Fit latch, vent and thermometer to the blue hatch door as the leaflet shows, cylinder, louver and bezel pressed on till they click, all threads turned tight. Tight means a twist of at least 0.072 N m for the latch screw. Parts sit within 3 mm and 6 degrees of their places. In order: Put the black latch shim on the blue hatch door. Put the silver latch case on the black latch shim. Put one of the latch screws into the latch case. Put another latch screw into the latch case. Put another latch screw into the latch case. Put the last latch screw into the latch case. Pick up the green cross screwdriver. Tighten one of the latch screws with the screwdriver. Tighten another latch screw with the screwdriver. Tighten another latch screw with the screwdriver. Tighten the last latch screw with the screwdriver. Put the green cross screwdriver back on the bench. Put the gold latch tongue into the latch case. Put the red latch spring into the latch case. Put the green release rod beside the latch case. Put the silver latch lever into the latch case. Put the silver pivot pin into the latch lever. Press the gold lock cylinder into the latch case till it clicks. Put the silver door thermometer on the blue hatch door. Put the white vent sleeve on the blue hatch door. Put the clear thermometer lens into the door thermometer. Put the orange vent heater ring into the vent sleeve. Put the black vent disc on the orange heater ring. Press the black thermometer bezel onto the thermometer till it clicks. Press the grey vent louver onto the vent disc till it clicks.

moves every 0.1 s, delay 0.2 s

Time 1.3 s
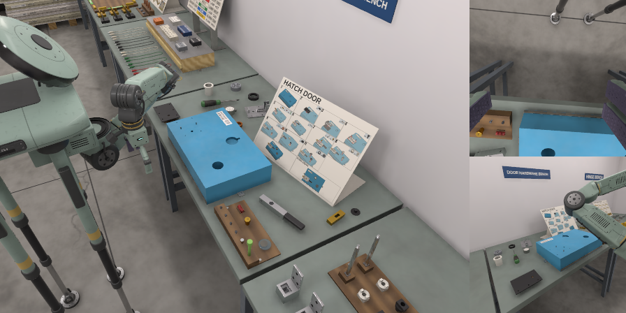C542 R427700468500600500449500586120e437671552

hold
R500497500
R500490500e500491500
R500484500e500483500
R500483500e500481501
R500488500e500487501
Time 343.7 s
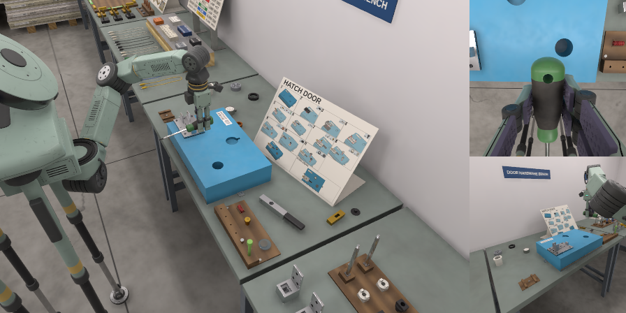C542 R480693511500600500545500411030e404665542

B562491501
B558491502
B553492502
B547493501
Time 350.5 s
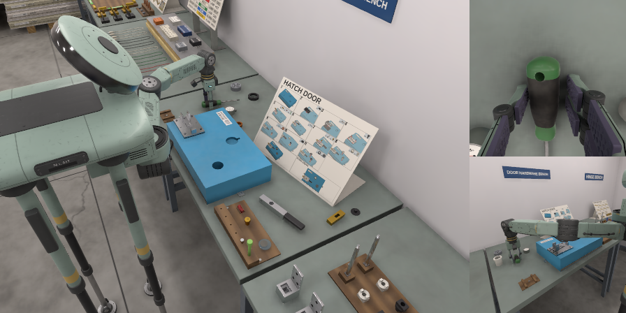C542 R473758641503600501472500596043e418695567

R500473500
R501469498500501500500
R505464490500504500500
R509463479500508500500
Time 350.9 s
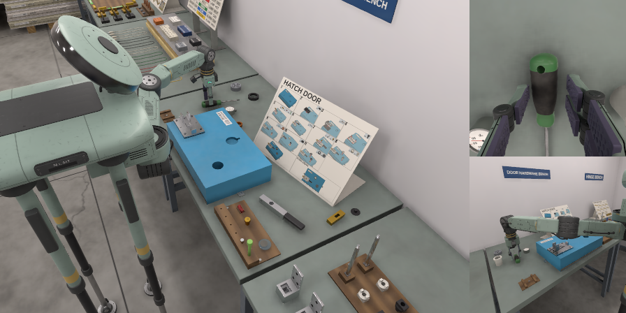C542 R473749640503600501472500596043e418690566

R515472465500514500500
R521484454500518500500
R523490449499520501500
R524490448499521501500
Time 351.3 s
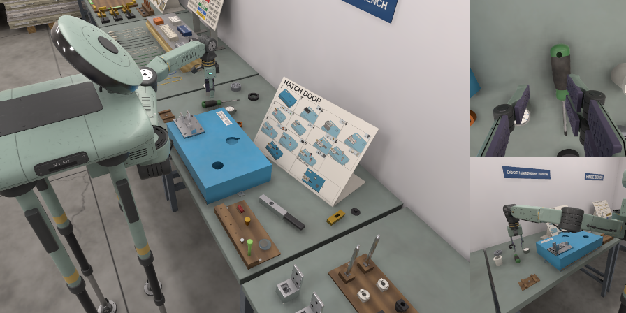C542 R478735629503600501488499599043e413681563

R524490449499520500500
R523491449499520500500
R524490448499521500500e498500499
R524490448499520500500e502510505
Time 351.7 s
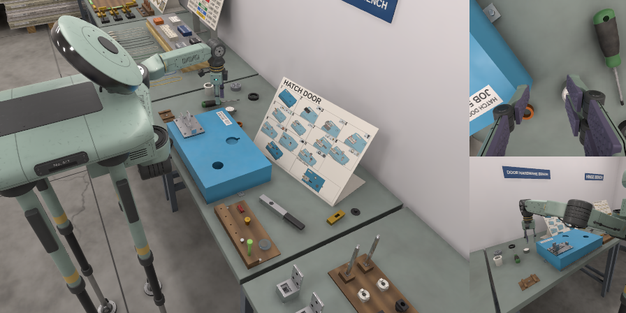C542 R487731609502600501514499599043e409677560

R524491449499520500500e506507505
R524490448499520500500
R524490449499520500500
R525491449499520500500
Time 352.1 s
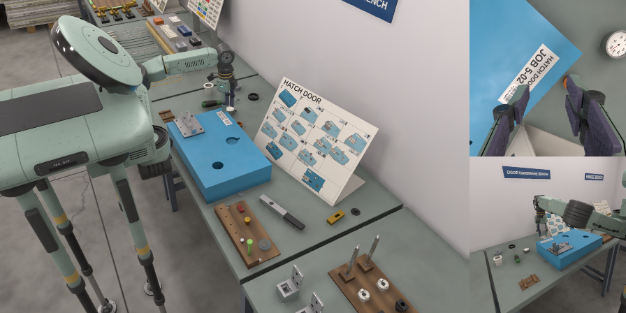C542 R498726583502600501547499588043e411677560

R526492449499521500500
R527493449499521501500
R529495449499521501500e532499505
R530498452499520500500
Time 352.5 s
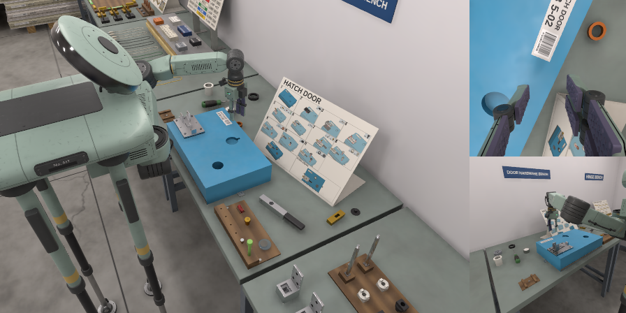C542 R509722561501600500572499569043e420673561

R531500453499521500500
R533501453500521500500
R535503455500520499500
R535505457500520499500
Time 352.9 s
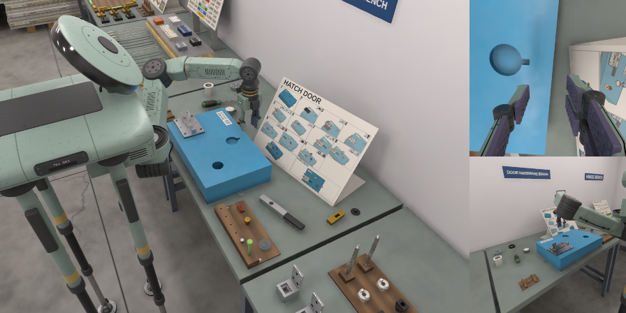C542 R522721539500600499591500543043e438673561

R537508457500521500500e550506493
R538510459500520500500e551509491
R539511460499520499500
R539511461500519499500
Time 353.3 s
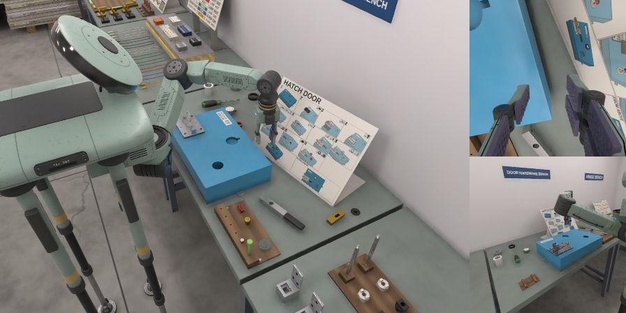C542 R538724520500600500599500512043e460674558

R539511461500519499500
R540512459500520499500
R540512461500520499500
R540512462500520499500
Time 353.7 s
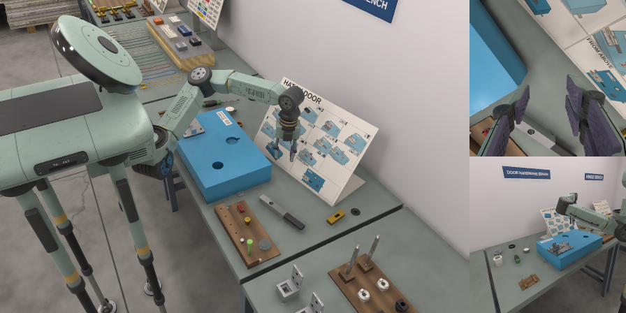C542 R555729502499600500598501482043e482678548

R539512462500520499500
R540512460500520499500
R540512461500519499500
R540512461500520499500
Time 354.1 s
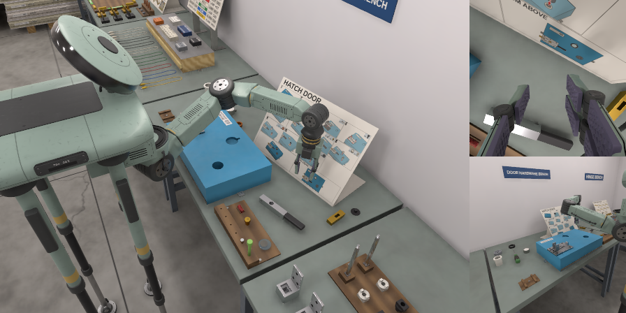C542 R570734486499600500590501456043e496682537

R541512461500520498500
R538512464500518498500
R530514471500515499500
R523515480500512498500
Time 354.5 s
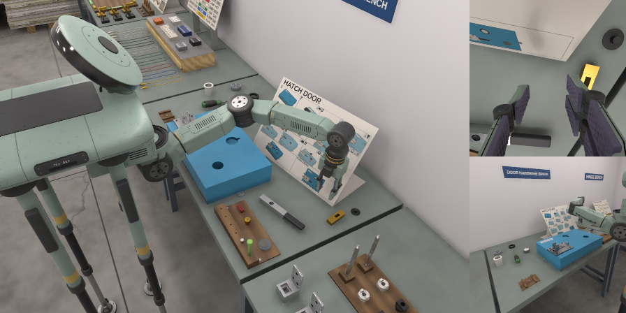C542 R589740466499600500570501429043e515689511

R513515491500506498500
R505512497
R502507500500500499500
hold
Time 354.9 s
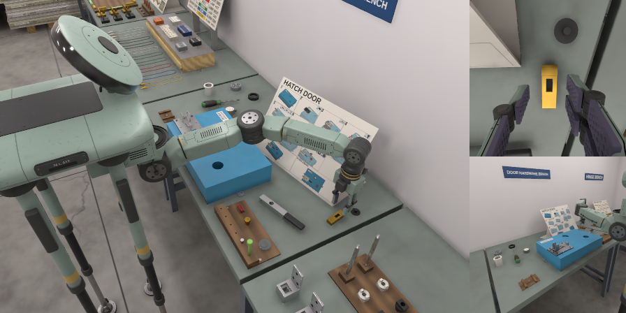C542 R597746458500600500560500420043e519693502

R500500501
hold
R500501501
R501507501
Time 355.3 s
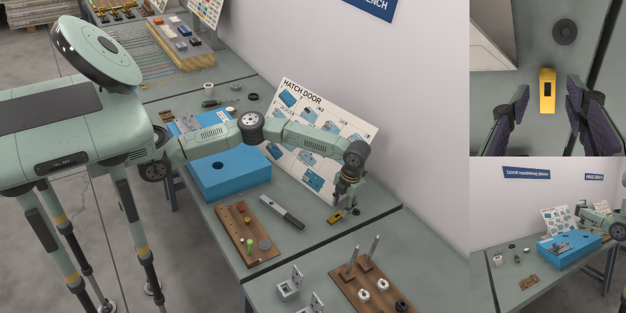C542 R597747458500600500559500420043e519693502

R502513502
R502516502
R501516501
R500512500
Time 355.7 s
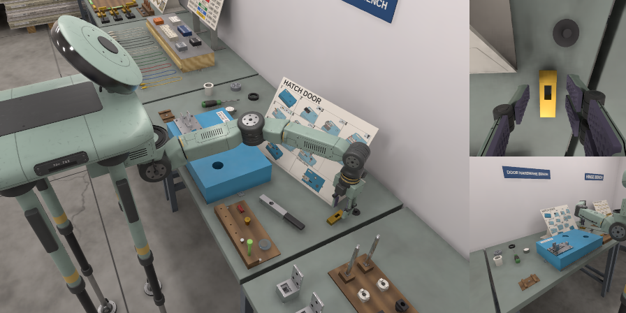C542 R598751459500600500559500420043e519696503

R500508500
R500504500
hold
R500500500500500500471
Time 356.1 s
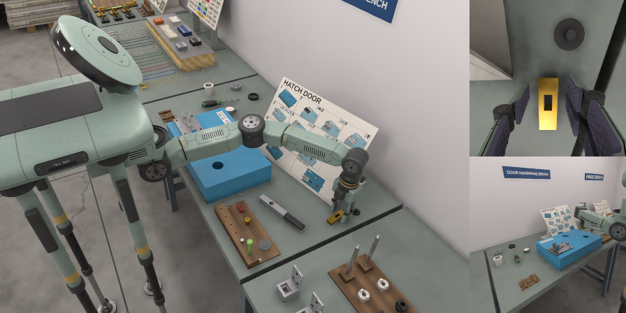C542 R598756459500600500559500420043e519698503

hold
hold
hold
hold
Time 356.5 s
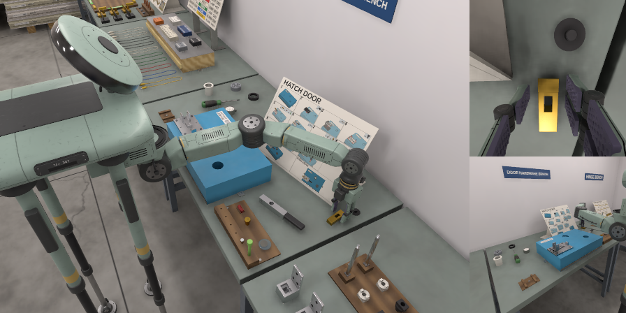C542 R598756459500600500559500420037e519698503

hold
hold
hold
R500499500
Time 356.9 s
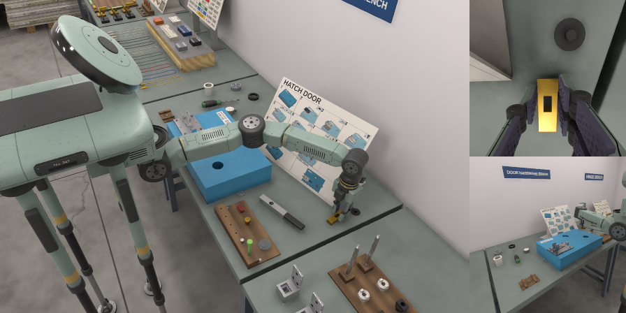C542 R598756459500600500559500420023e519698503

R500491500
R500483500
R499482500
R500485500
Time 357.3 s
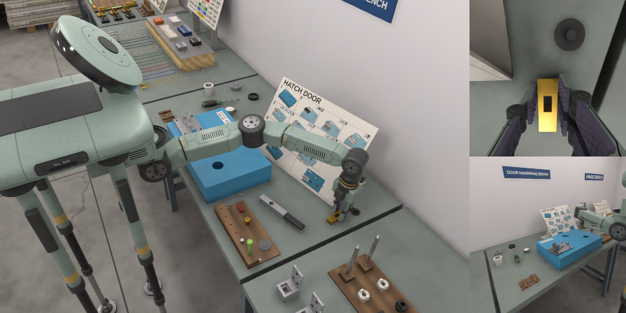C542 R598753459500600500559500420023e519696503

R500491500
hold
hold
hold
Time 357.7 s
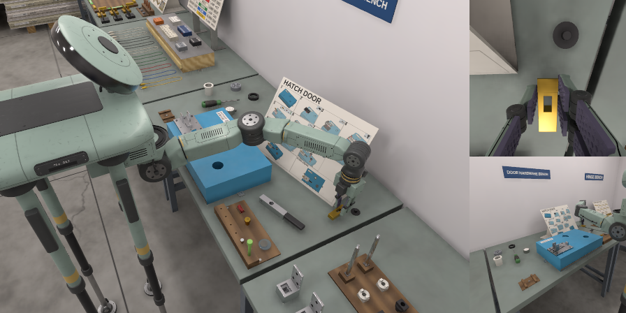C542 R598748459500600500560500420023e519694502

R498491502
R494483507500498500500
R481480518500490500500
R469483530500481500500
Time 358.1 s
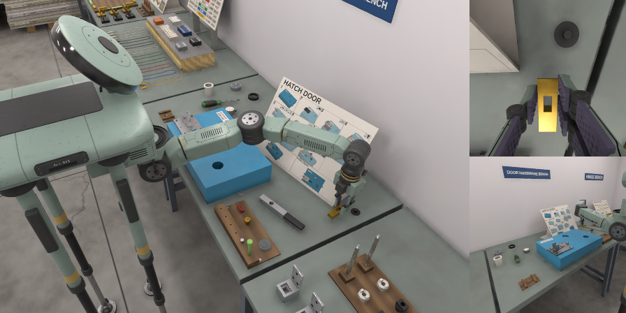C542 R597745460501600500560500420023e518692504

R462486537499478501500
R459488539499477501500
R458487540500477501500
R457487540500476502500
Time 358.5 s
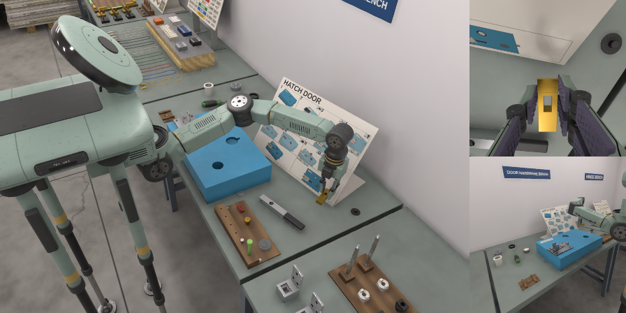C542 R582738475502600500582499442023e506685526

R458487540499476502500
R458488540499477501500
R458488539500477501500e458498534
R457487540500476501500e457501532
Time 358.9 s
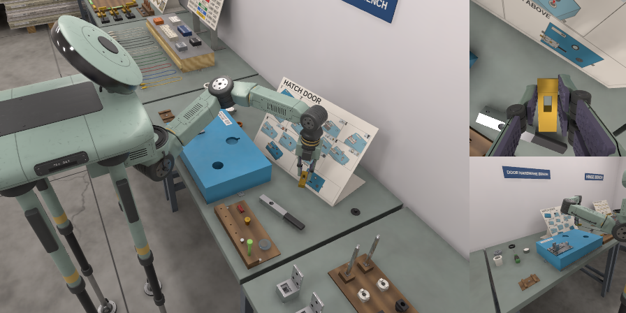C542 R564733492501600500596499474023e488678543

R459488539499477501500
R459488539499477501500
R459488540500477501500
R460488539500477501500
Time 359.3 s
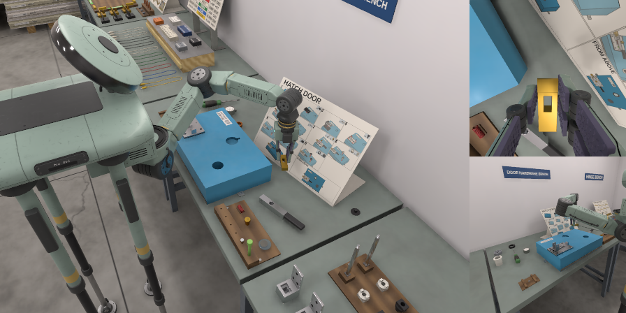C542 R545728510501600500600499509023e468677556

R466489532500481501500
R473491526500485501500
R481494518500489501500
R489497511500493501500e486502503
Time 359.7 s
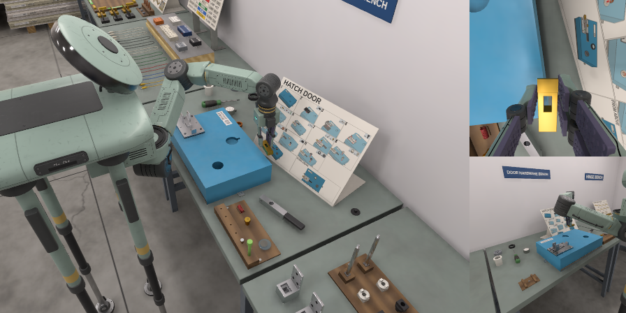C542 R530723524501600500593499537023e448673560

R495498505e494503502
hold
hold
hold
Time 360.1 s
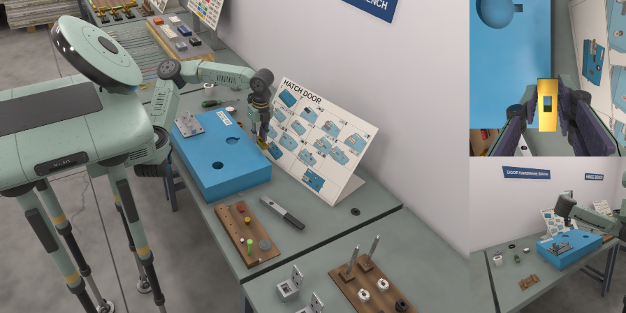C542 R527722527500600500590500543023e444673561

B497501500
B487503500
R499499500 B472507499
R498497500500499499500 B459510498
R498498500 B449513498
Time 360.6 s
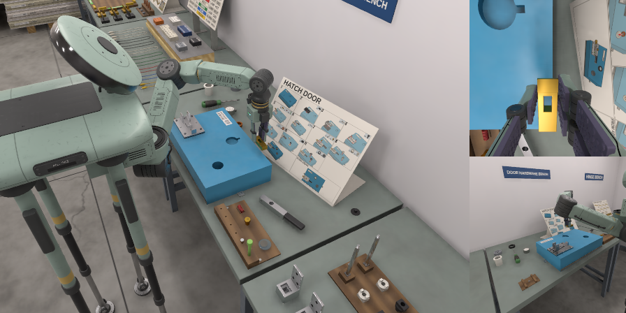C542 R524723526499600500590500543023e439673560

B444514498
B443514498
B446513498
B453512498
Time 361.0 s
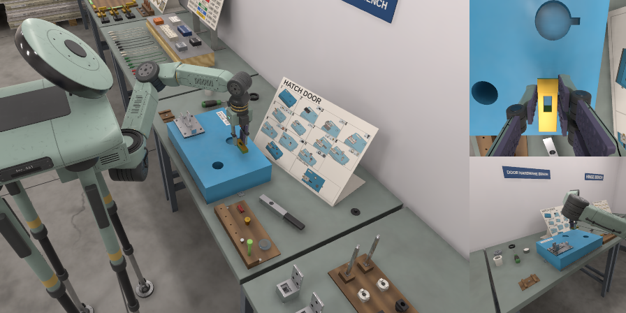C542 R502723521500600500590500543023e416673554

B464509498
B478505499
B491502500
hold
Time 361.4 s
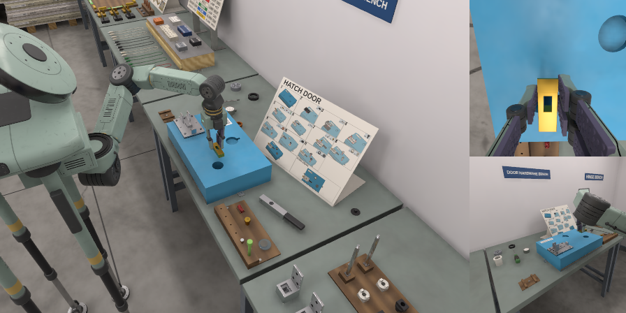C542 R484722516501600501591499542023e401673551

hold
hold
hold
hold
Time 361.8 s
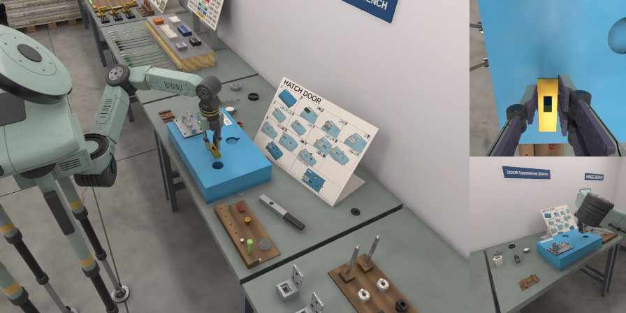C542 R482723515500600500591500542023e399673550

hold
R495498508
R489497519
R482495532
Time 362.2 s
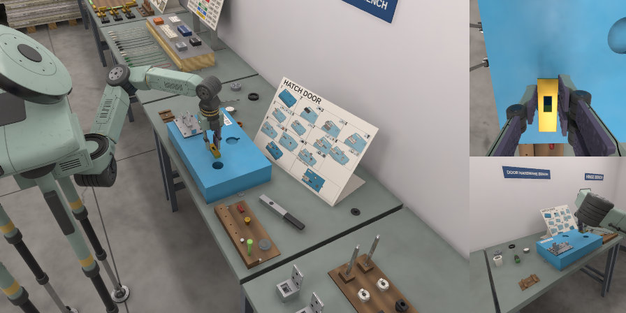C542 R482722516500600500591500542023e398673550

R477494542
R474493548
R472493552e467510503
R472493551e470510502
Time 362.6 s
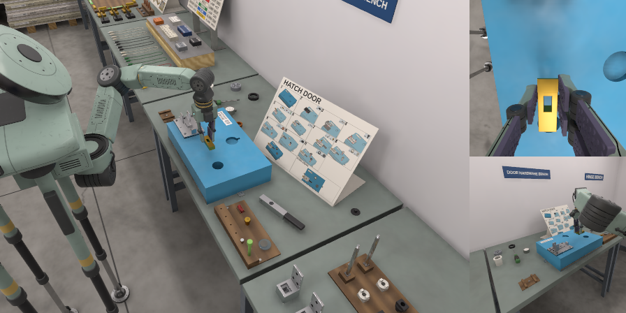C542 R473720531500600500591499542023e384676552

R471492551e474508500
R472492550e476506498
R471493552
R472493550
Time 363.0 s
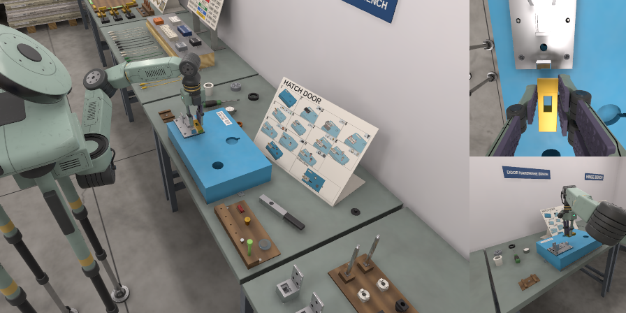C542 R461717554500600500591500542023e372680552

R473493549
R477498543
R483504532
R491508517
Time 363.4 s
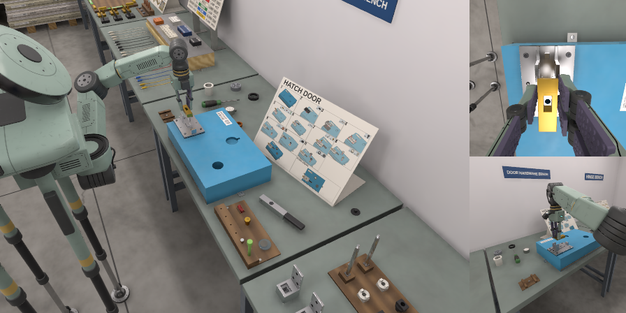C542 R449714576500600500591500542023e366682552

R497510507e496500499
R500507501e498497499
R500502499500499500500
hold
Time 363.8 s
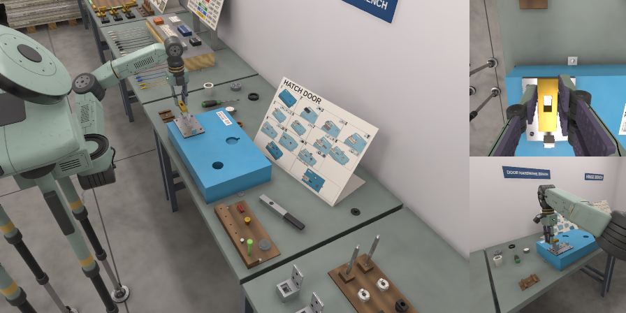C542 R445718583500600500591500542023e364682552

hold
R501499500
hold
R501500501500501500500
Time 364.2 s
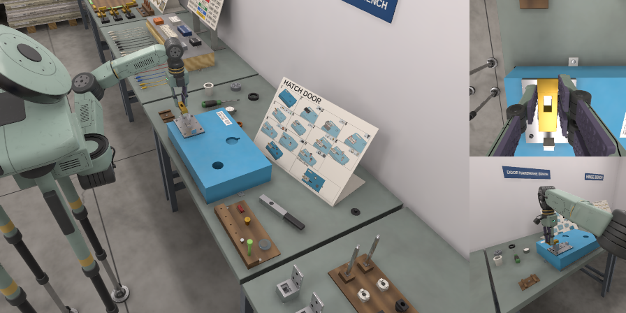C542 R445718583500600500590500543023e364682551

R502501501
R503502501500501500500
R502503501500501500500
R501504501
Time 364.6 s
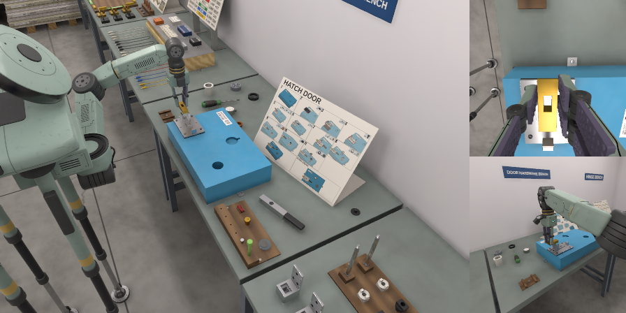C542 R446719583500600500591500542023e365682552

R500505500
R500505500
R500499500
hold
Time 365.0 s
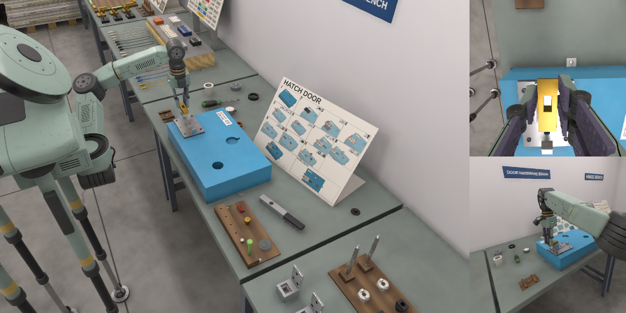C542 R446720584500600500591499542023e365683552

hold
hold
hold
R500500500
hold
